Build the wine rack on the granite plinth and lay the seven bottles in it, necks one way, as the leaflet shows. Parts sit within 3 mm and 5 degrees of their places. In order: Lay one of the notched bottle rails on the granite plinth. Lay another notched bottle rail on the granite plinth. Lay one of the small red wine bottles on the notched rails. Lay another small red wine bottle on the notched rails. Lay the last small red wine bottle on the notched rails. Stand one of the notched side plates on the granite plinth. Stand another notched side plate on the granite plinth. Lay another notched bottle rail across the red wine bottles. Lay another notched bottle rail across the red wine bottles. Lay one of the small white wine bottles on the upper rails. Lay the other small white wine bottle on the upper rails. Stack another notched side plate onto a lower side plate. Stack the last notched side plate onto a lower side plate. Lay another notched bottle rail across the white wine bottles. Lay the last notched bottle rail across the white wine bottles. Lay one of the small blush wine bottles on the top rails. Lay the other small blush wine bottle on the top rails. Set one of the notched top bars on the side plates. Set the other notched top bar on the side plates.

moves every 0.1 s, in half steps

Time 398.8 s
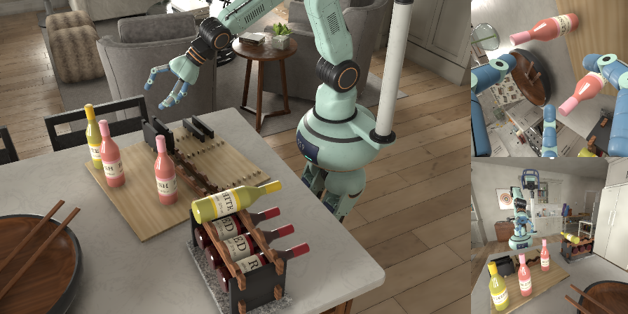C537 R440663544432570476573557462085t500449647i544526647m456526647e555589595

R493494497496506498500
R487488495491510494500
R474490498487516492500
R462496504483520492500
R453506513482524491500
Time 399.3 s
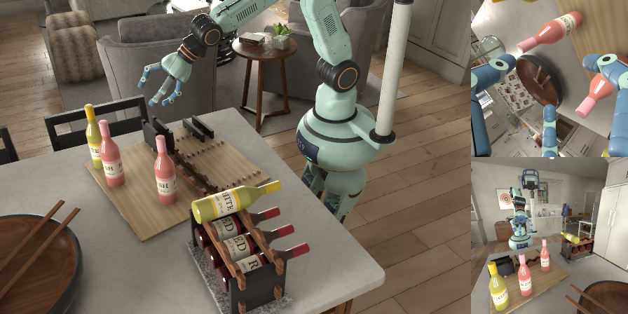C537 R433661544434571478570548447085t500449647i544526647m456526647e551590594

R448514519480524489500
R442522525480526489500
R438530530480526492500
R436534534480526492500
R437536536482526491500
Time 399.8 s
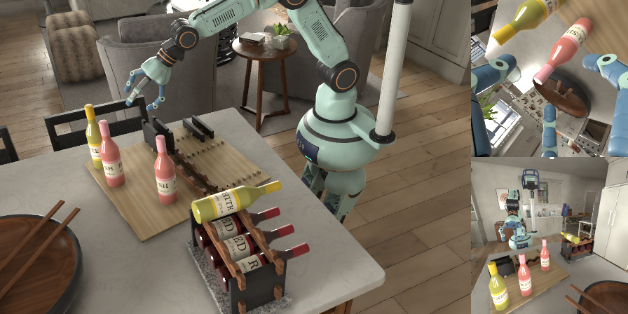C537 R417668551436574480558529424085t500449647i544526647m456526647e538598592

R436538537480526489500
R436540537482526491500
R441536534483524492500
R447532529484522494500
R459526521488518496500
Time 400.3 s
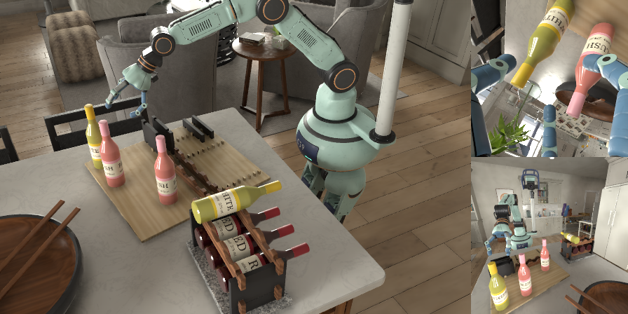C537 R401678560438576482541511409085t500449647i544526647m456526647e523609593

R470520513493512497500
R485510506
R495504503
hold
R500500500
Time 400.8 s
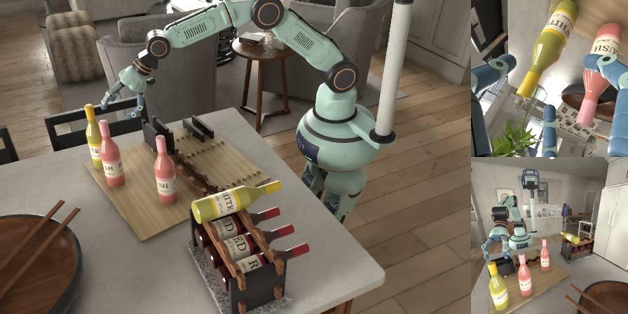C537 R398680562438577483537509408085t500449647i544526647m456526647e519613593

R497502499
R489516495
R477532491498500501500
R464548486
R457556486
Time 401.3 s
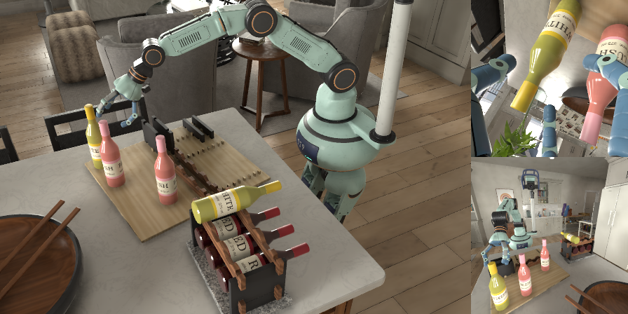C537 R392688559438576482538509408085t500449647i544526647m456526647e514619592

R454560486
R452560487
R458552488
R466542489
R473530492
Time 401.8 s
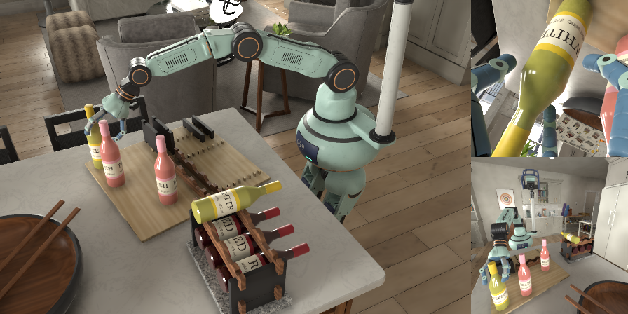C537 R381702556438577482538509408085t500449647i544526647m456526647e504638589

R479524495
R489514498
R497504499
hold
hold
Rt500505500i496497500m504497500
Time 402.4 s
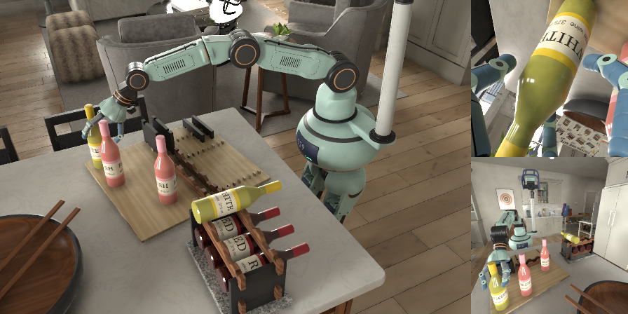C537 R379704556438576482538509408085t500449647i544526647m456526647e501643589

hold
Rt500505500i496497500m504497500
Rt500505500i496498500m504498500
Rt500505500i496498500m504498500
Rt500505500i496498500m504498500
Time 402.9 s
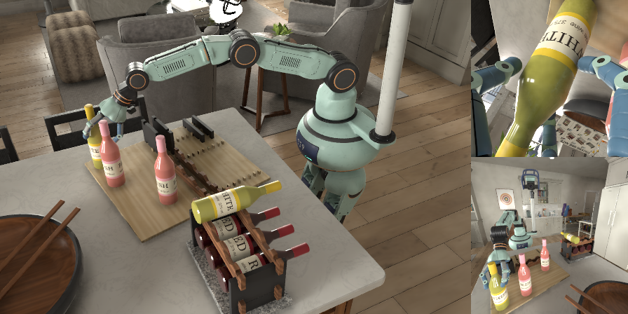C537 R379704556438576482537509408072t500457647i538522647m462522647e501643589

Rt500505500i496498500m504498500
Rt500505500i496498500m504498500
Rt500499500i501500500m504498500
Rt500499500i501500500m504497500
Rm504497500
Rm501499500
Rt500514497i484491496m515491495
Rt500527492i468482488m530483486
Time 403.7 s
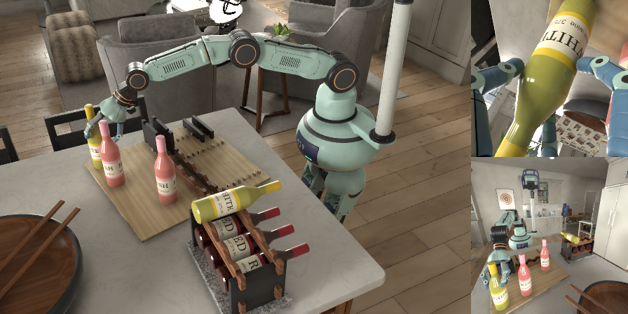C537 R379704556438576482538509408063t500460647i536521646m468518647e501643589

R500498500t500535485i459476478m540477475
R500484500
R497470499t500533486m539477476
R496462501i464476480m536475477
R498462501i468479482m532472478
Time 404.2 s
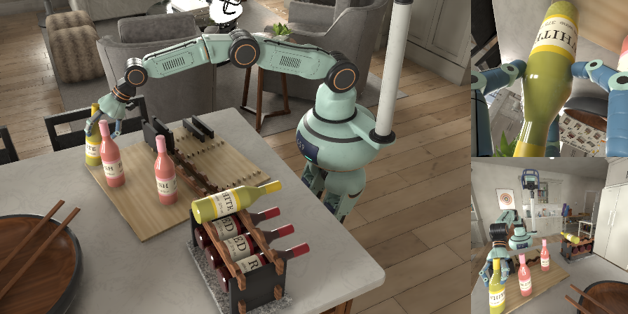C537 R379700556439577482538508408054t500463646i530519645m474521645e502643589

R503468501
hold
Rm531471477
hold
R500492500i468478482m530470477
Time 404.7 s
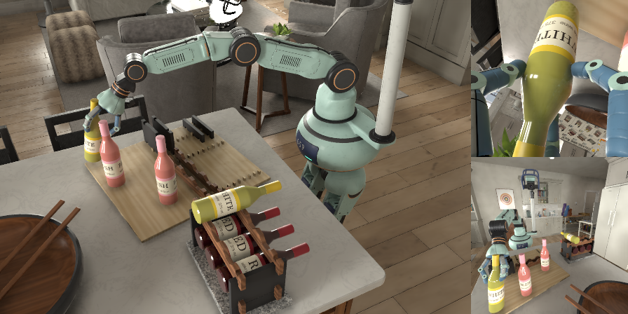C537 R379697556438576482538509408054t500462646i530519645m474520645e502642589

R503472501
R504448499499500503500
R505420497498496504500i469479483m530470477
R507404493498494504500
R512392489498490508500
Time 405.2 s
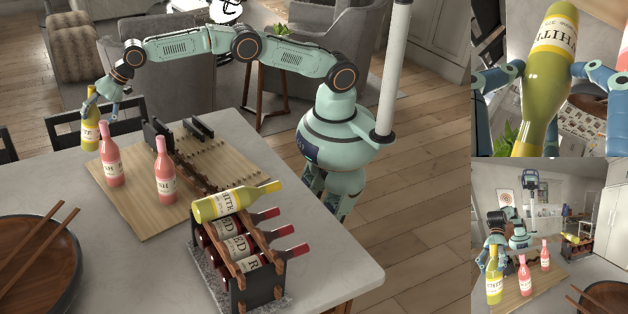C537 R380682555437575480539508408054t500461646i529518645m473519646e503638589

R517392483500486510500
R521392478498482511500i471480484m530470477
R523394474497478514500
R526396470495474518500
R531398467496472519500
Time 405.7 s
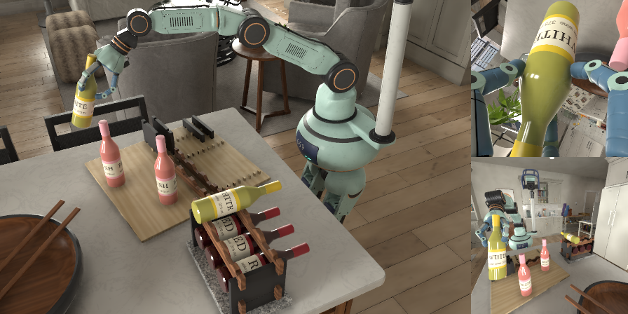C537 R385654548434567466554512417054t500461646i529518645m473518646e510626591

R534406465498470521500i472480485m530469477
R534412462499468523500
R534420462501468523500
R536428461501470523500
R540432453501470523500t500534486i473480486m529468477
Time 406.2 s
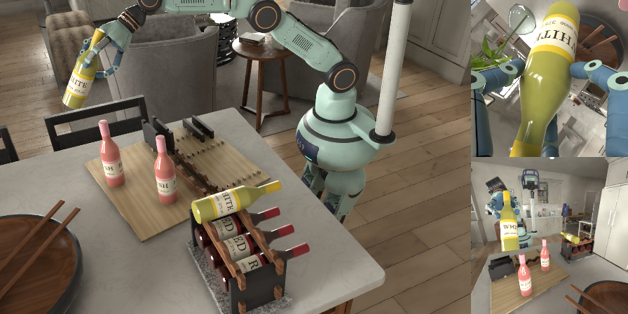C537 R394631537434554447572525435054t500461646i529518645m473518646e518614592

R546432447504470524500
R555436435506472523500
R561444429505476521500i474480487
R564454424502480518500
R568462422503484515500
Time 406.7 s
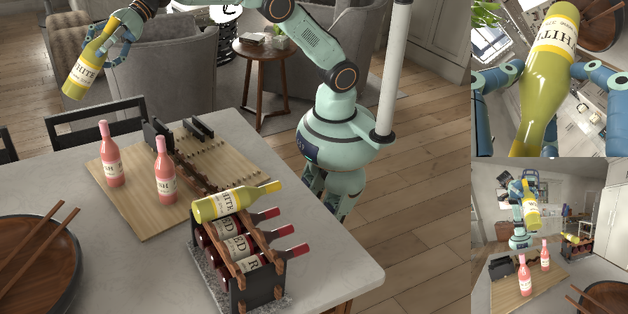C537 R409616519439544434579542455055t500461646i529518645m472517646e528606589

R568470419504488512500i476480487m529468477
R570474418502490511500
R570482418501490509500
R570486418
R571492417501496504500i477480488m528467477
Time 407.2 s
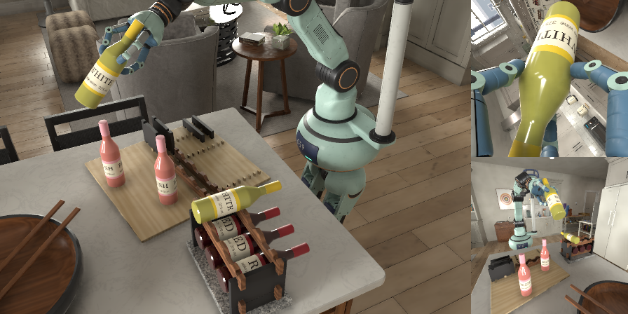C537 R428611496442541430579549463055t500461646i529518645m472517646e539600583

R573494416
R573500416
R571502417
R570504418498500501500i478480489
R569508416497500499500
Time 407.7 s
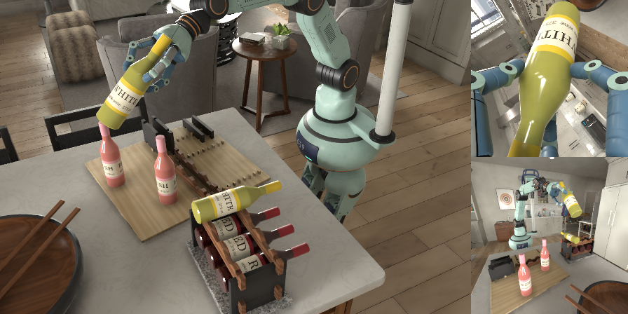C537 R445611475442541430579550464055t500461646i529518645m472517646e547598576

R571510417
R570510418i479480489
R573510418499498503500
R572514421501496504500
R575516422501492509500
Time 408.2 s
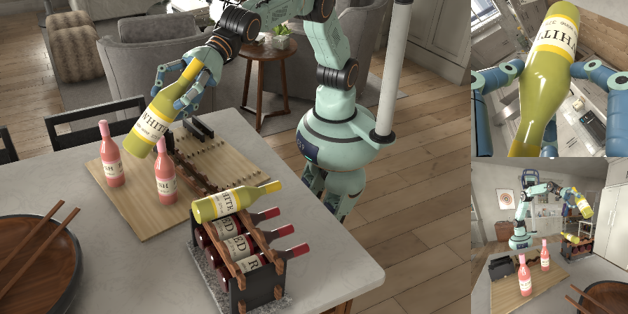C537 R464615453442541429579550464055t500461646i529518645m472517646e552601566

R574518425502488513500i480479489
R575520426504484517500
R576522431508480522500
R568522441510478525500
R560522454511476526500
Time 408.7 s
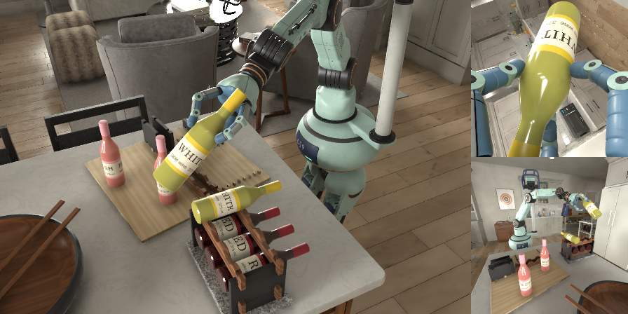C537 R486622431447536423574564480055t500461646i529518645m472517646e557604558

R549518466512476528500
R541518474514478527500t500535485i481478489
R535516481515478529500
R530516487515478529500
R527514493515480529500
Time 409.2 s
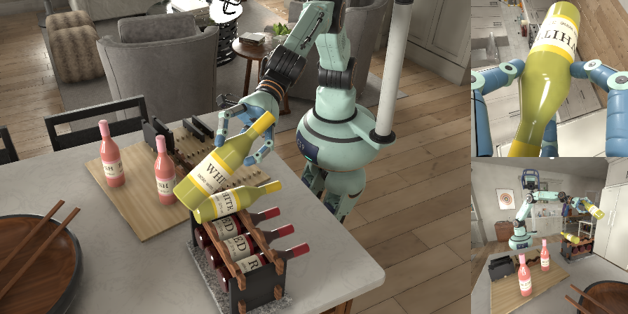C537 R498628423455535418557582504055t500461646i529517645m472517646e560605556

R524512496515482529500
R520512498518482529500i482478490m528468478
R517512500518482529500
R515510504518484529500
R515510507519486531500
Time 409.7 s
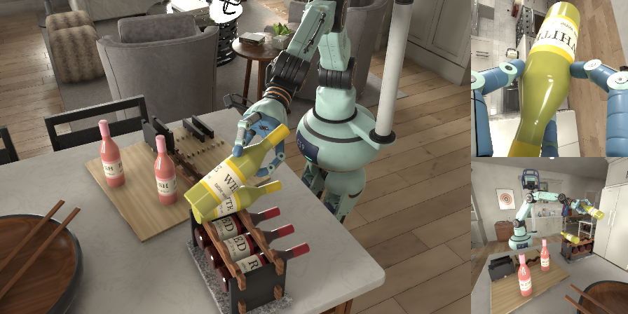C537 R503633423460538417531591526055t500461646i529517645m472517646e561604556

R513512508519486531500
R513510508520488530500
R513512508520490530500i483477490
R513512508520490530500
R512514506522490531500
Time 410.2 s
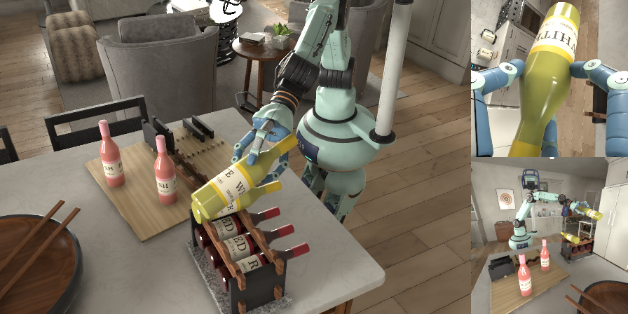C537 R506637424458542420505589544055t500461646i529517645m472517645e563603557

R513516508522492531500
R513518508522494531500
R513518508520496530500
R512522506522496531500i484478490m529469477
R513526505522498531500
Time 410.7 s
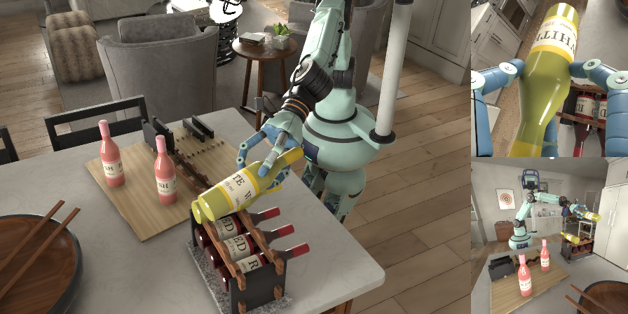C537 R510644426450546427476574563055t500460646i529516645m472517645e566603555

R515530507522498531500
R515534507522500531500
R515542507522502531500
R513550505522502531500
R515564507522502531500t499535485i484479491
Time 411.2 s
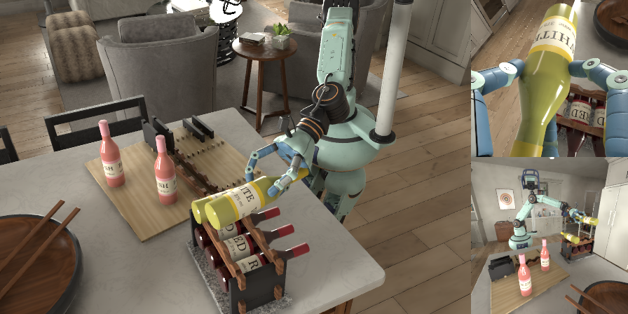C537 R513655428437545437458549577054t500460646i530515645m472517645e569605551

R515576507520504530500
R511586505516504523500
R507586503510504518500
R504570502505502511500
R504546502
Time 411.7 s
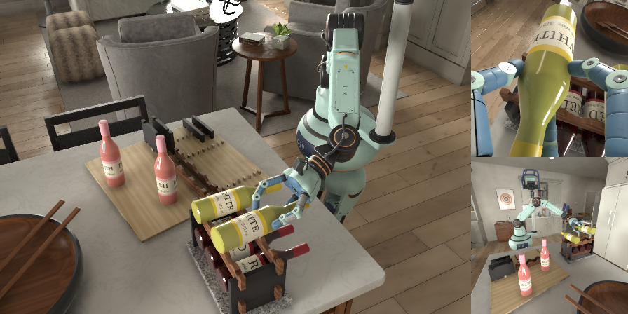C537 R515676429427540444453530583054t500460646i529514645m472516645e571614542

R502520503t499536485i485480491m530470477
hold
hold
hold
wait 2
R501494502t499536485i486481492
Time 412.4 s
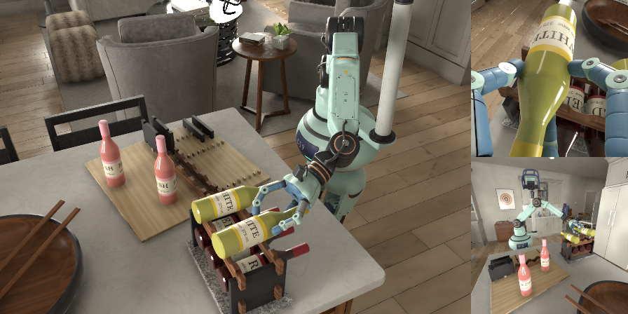C537 R515680430427540445453529583054t500460646i530514645m472516645e571615541

hold
hold
hold
R505506504499506503500
R511516505500512500500
R514524503500512500500
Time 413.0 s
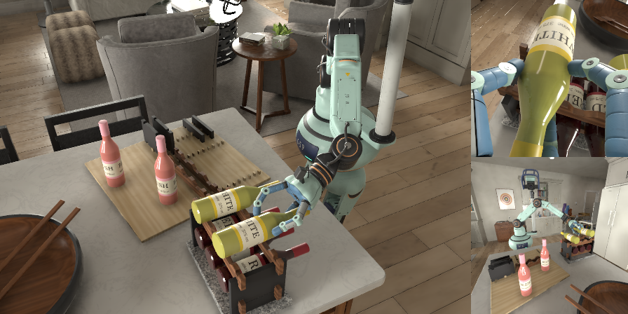C537 R516682430425540447456529585054t500460646i530514645m472516645e572616540

R512530504500510500500
R507528503500506500500
R501522502
R501510502498502501500t499536485m531469476
hold
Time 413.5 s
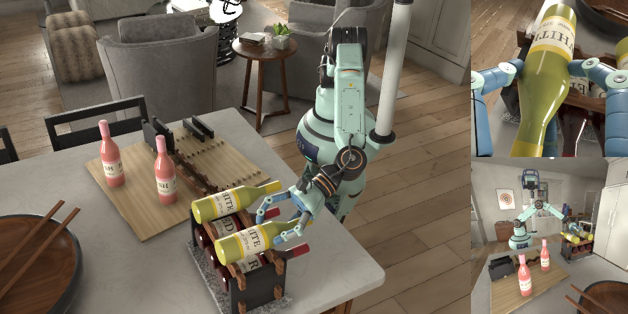C537 R517689431423542452462529588054t500460646i530514645m472516645e573620536

hold
hold
hold
R499500503
R499502503
R501504502
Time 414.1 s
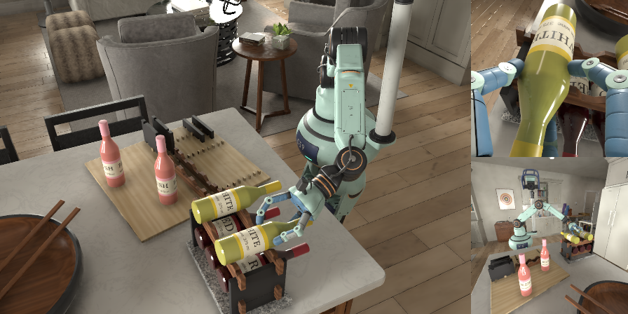C537 R517690431423542453462529588054t500460646i530514645m472516645e573620536

R501504502
R501506502
R501508502
R501496502
R500496500t499537485i485483493
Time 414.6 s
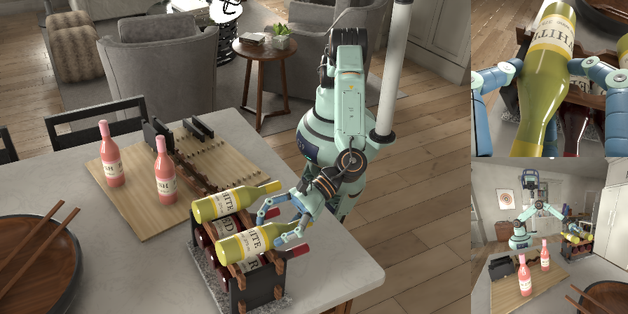C537 R517691431423542452462529588055t500459646i531513645m473516645e573621536

hold
hold
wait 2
R500498500500500500500t499530489i487489494m527475481
Rt500512497i495495498m511490495
Rt500499500i501500500m499500500
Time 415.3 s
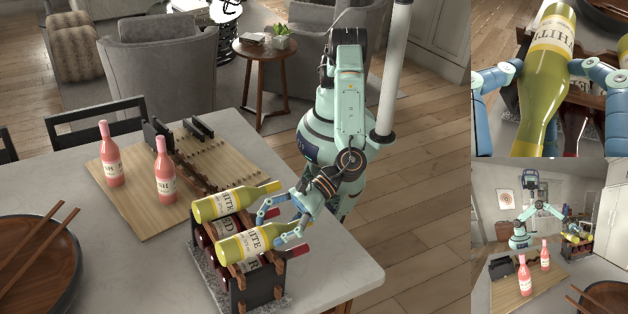C537 R517691431423543453462529588055t500459646i531514646m473516645e573621536

Rt500497500i503501500m498501500
R500500500t500495500i505502500m496502500
Rt500494500i509506500m490505500
Rt500496501i506507501m489505501
Rt500502501m493504501
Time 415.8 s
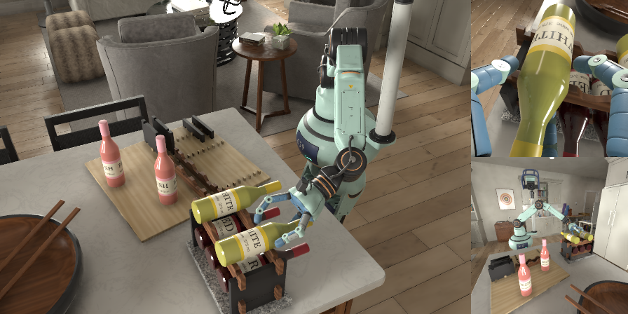C537 R517691431423542453462529588073t500452646i538519646m463521646e573621536

hold
Rt500503500
Ri500501500
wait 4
R500502500
hold
hold
hold
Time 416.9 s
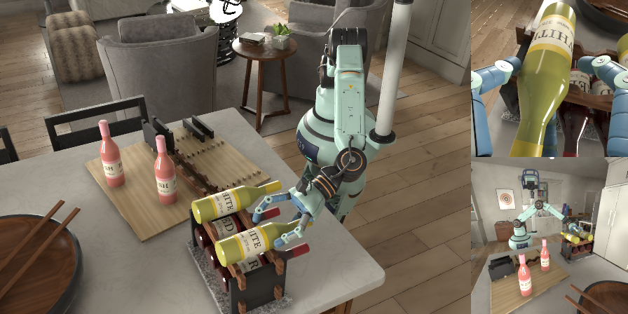C537 R517691431423543453462529588074t500455647i539522647m461523647e573621536

R515488507504498495500t500505500i496498500m504497500
R529472517508498487500
R541456525512500482500t500505500i496498500m504497500
R545454530512502479500t500503499i497498499m503498499
R534462528502506479500t500509498i489494498m511494498
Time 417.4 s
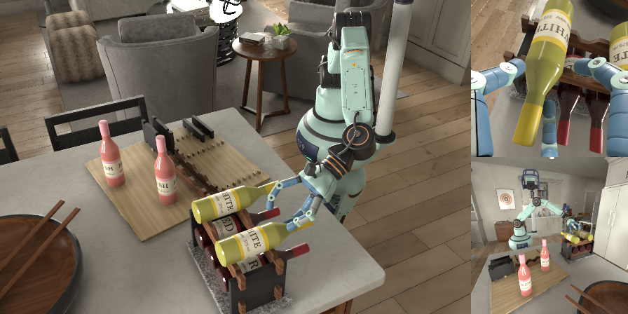C537 R525683436429555456465527590064t500460647i535520646m465520647e576612542

R515474526491514477500t500503499i496498499m504498499
R499484523484520477500t500499501i501501501m499501501
R490490524480522478500
R487494523478522479500t500497501m497502501
R488494521478524479500
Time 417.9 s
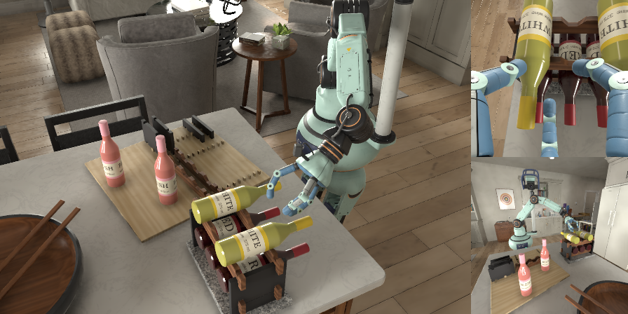C537 R525679443434563459490547588061t500462647i533519647m466519647e575606549

R488492521479524480500
R486494522479524480500
R486494522479526480500
R485494520479526480500
R486496522479526480500
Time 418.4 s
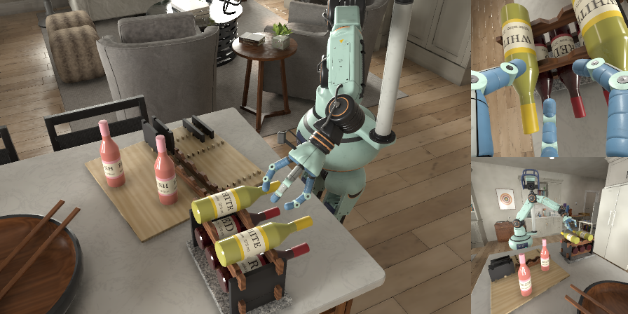C537 R522678449437567461520563575061t500461647i533520647m466519647e573603553

R486494522479526480500
R484494523479526480500
R482496527481526479500
R480496528481526479500
R480498531482526481500
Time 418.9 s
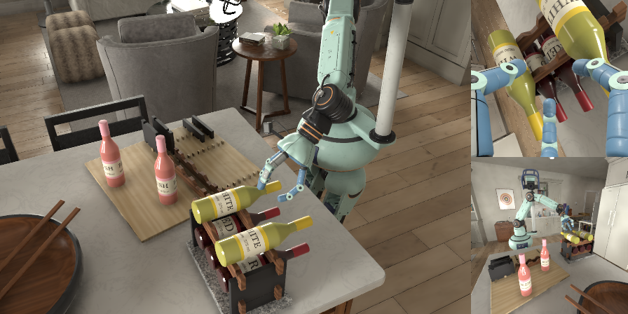C537 R517676456441572463549569553061t500461647i533520647m466519647e571599558

R479500534482528481500
R475498534480528482500
R473500538480528482500
R471500542482528481500
R472502544482528481500
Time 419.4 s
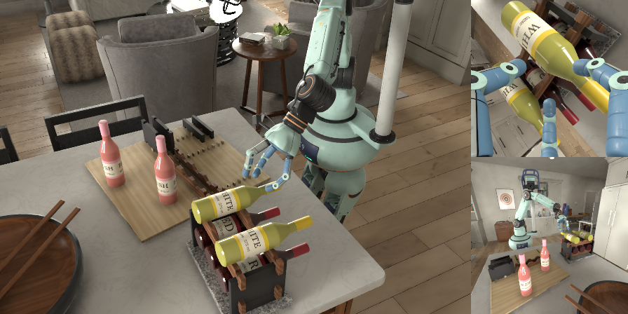C537 R510676466444575464572565525061t500461647i533520647m466519647e568596565

R470502545483528483500
R469504546483530483500
R468502549483530483500
R463504552485530481500
R463504555485528481500
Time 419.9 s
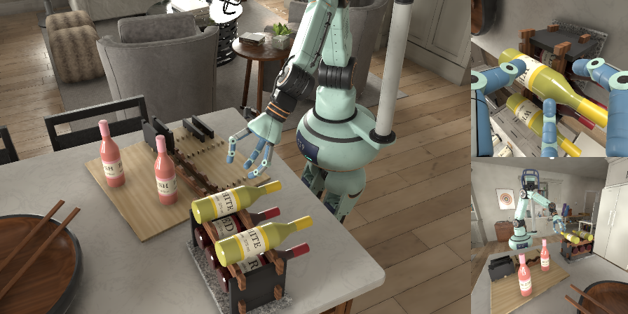C537 R501677480448579467585553494061t500461647i533520647m466519647e566593572

R461506556483530483500
R460506559484530484500
R460508559486530483500
R457508561486532483500
R455508565486532483500
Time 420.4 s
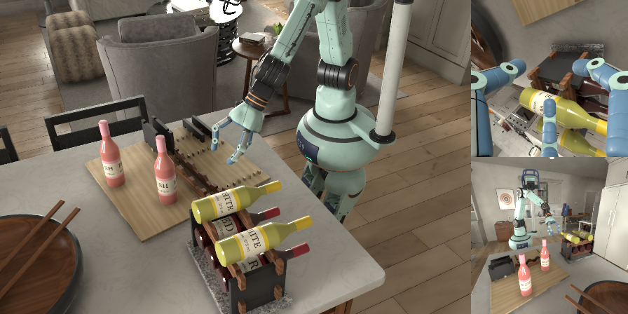C537 R490680496452582469585536462061t500461647i533520647m466519647e563590580

R455508565486530483500
R456508567486532483500
R456510567487532485500
R453510566487532485500
R455510565487532485500
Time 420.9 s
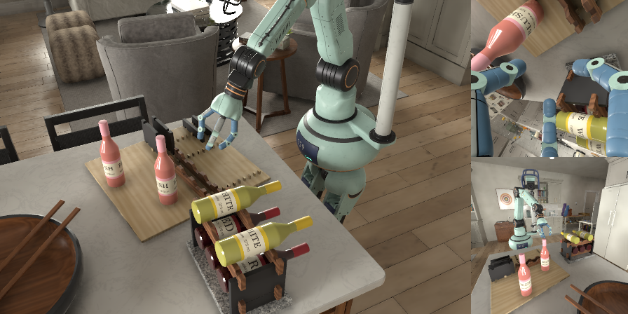C537 R477682514456585471574516435061t500461647i533520647m466519647e560589586

R457510564487532485500
R455510562487534485500
R457510561487534485500
R457512561490534485500
R458510558490534485500
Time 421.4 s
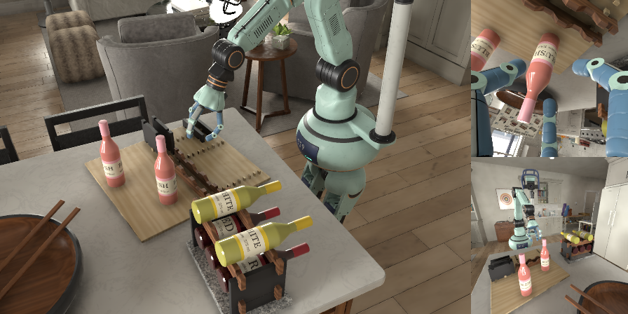C537 R465685531461588474551497414061t500461647i533520647m466519647e555590590

R461508553489530488500
R477506533494518492500
R494502512
R498500501500502500500
R500500500
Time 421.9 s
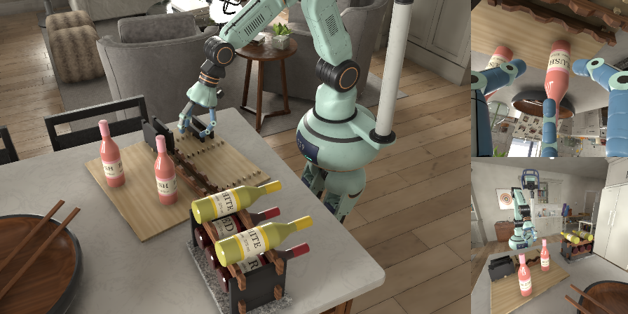C537 R461686537462589475540491409061t500461647i533520647m466519647e552591591

R498502504500502500500
R484504523497514495500
R469508543492528488500
R461510553488534486500
R460512554488534486500
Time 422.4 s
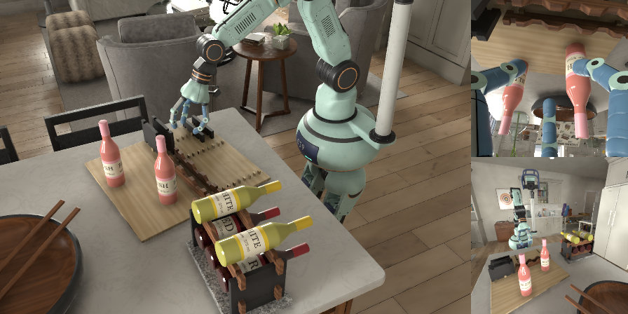C537 R456688544464590476523484404061t500461647i533520647m466519647e549592593

R462512551490534485500
R464510549491534487500
R465510548492536488500
R465510548492536488500
R466512545491534487500
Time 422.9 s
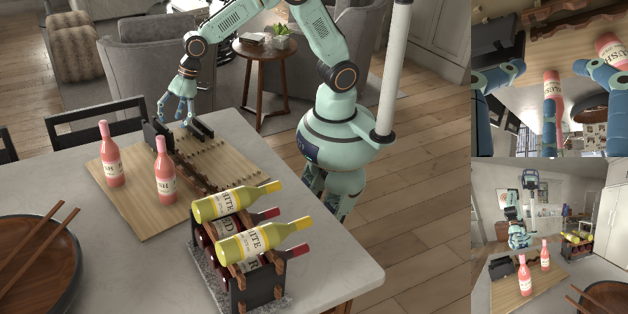C537 R445691559469593479485474405061t500461647i533520647m466519647e540595595

R466512543491534487500
R466512543492536488500
R469510543495536489500
R469512543494536487500
R468512542492536488500
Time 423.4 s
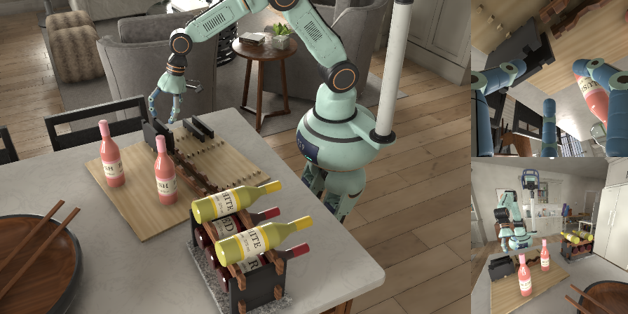C537 R436694571474595482451471418061t500461647i533520647m466519647e532601598

R466514543493536490500
R469514543495536489500
R471512542495534489500
R472512536496530491500
R478512528498524494500
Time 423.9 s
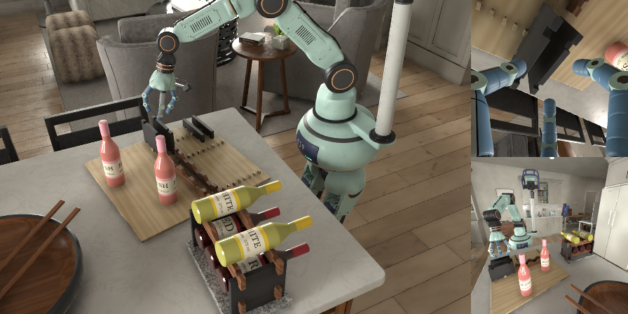C537 R428698582479596484426474438061t500461647i533520647m466519647e523607601

R486512519498518497500
R492506510
hold
R500500500500500500500
hold
Rt500506500i495497500m505497500
R500508500t500512500i489494500m511494500
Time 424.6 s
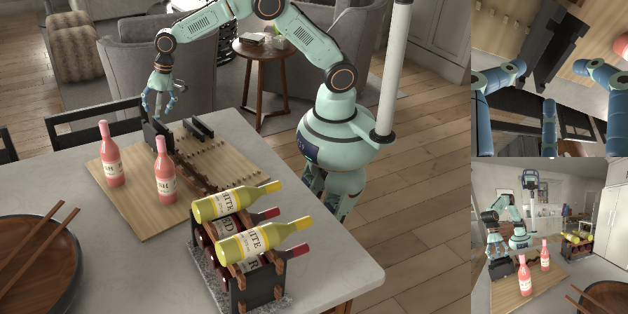C537 R427699584479596485422474443060t500462647i533519647m467519647e521609602

R501516502t500513500i489494500m511494500
R504518502499502498500t500504499i496497499m504497499
R504518502t500514495i483490493m517490493
R502518503t500505499i494496498m506497498
R501518502t500513495i484491493m516491493
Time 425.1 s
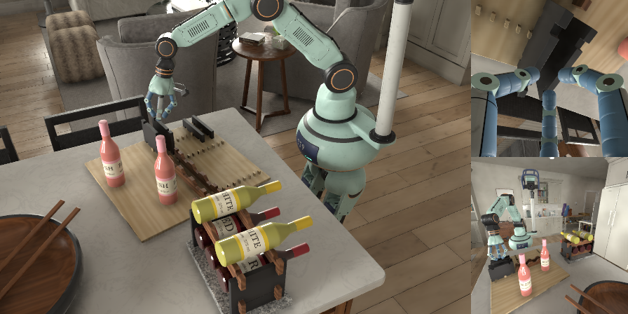C537 R427704584479597484422474444021t500480644i515509643m484509643e520610602

R503518501t500495502i505503503m495503503
R502518499t500495503
R500518500
R500520500t500498501
R500520500i502501501
